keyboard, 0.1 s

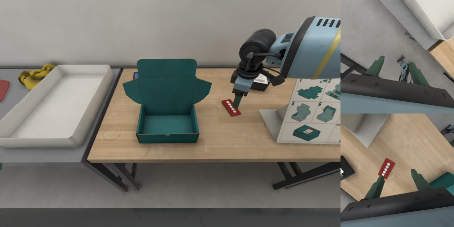R 276 365 388, 18 98 8, -54 16 -82, 73. L -481 346 94, 0 100 1, 87 -1 50, 68. Base. Head 0 50. Camera 1317, 0 77 64, 100 0 0

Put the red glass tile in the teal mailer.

R> d8 f9 w11 e6 j2 z2
